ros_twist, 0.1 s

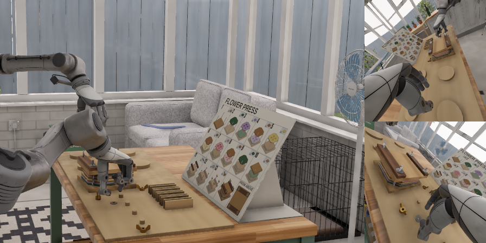R 627 -174 40, 4 2 -100, 86 50 4, 15, tips 16 29 123, 17 73 124, 7 47 80, -11 44 71. L 656 317 122, 0 0 -100, -51 86 0, 34, tips 14 -26 134, 25 -75 135, 6 -76 135, -11 -76 131. Base. Camera 274 -1629 526, 34 92 -19, 94 -34 3

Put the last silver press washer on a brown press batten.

right_twist: {linear: {x: 0.004, y: 0.003, z: -0.037}, angular: {x: -0.02, y: 0.06, z: 0.00}}
right_gripper: {position: 0.015}
right_thumb: {thumb_x: 0.000, thumb_y: 0.000, thumb_z: 0.000}
right_index: {index_x: 0.000, index_y: 0.000, index_z: 0.000}
right_middle: {middle_x: 0.000, middle_y: 0.000, middle_z: 0.000}
right_ring: {ring_x: 0.000, ring_y: 0.000, ring_z: 0.000}
left_twist: {linear: {x: 0.000, y: 0.000, z: 0.000}, angular: {x: 0.00, y: 0.00, z: 0.00}}
left_gripper: {position: 0.034}
left_thumb: {thumb_x: 0.000, thumb_y: 0.000, thumb_z: 0.000}
left_index: {index_x: 0.000, index_y: 0.000, index_z: 0.000}
left_middle: {middle_x: 0.000, middle_y: 0.000, middle_z: 0.000}
left_ring: {ring_x: 0.000, ring_y: 0.000, ring_z: 0.000}
cmd_vel: {linear: {x: 0.000, y: 0.000}, angular: {z: 0.00}}
